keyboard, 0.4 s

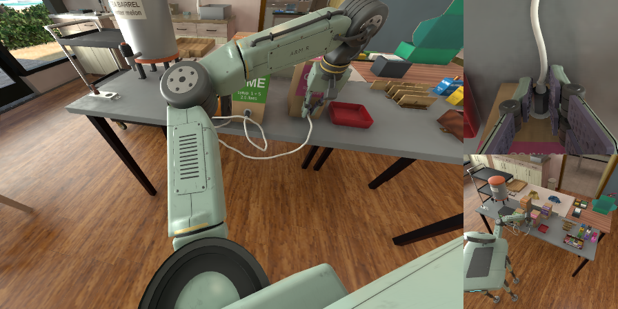R 264 283 466, 6 97 25, -98 1 19, 16. Base. Camera 1137, 0 74 68, 100 0 0

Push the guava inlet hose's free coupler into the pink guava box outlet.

> r1 z15
